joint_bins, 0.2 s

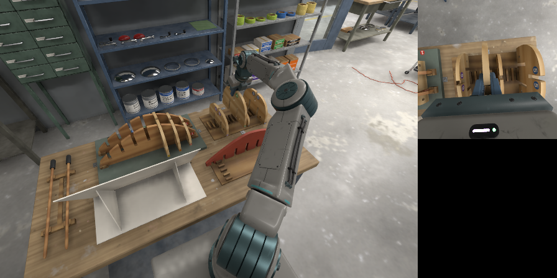R joints 54 65 57 57 -47 58 -10, 713 -345 1035, 35 1 -94, 1 -100 0, 12. Torso joints 599. Base. Camera -4 117 1609, 62 -28 -74, -41 -91 0

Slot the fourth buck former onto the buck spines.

127 119 136 124 129 142 131 0 128 128 128 128
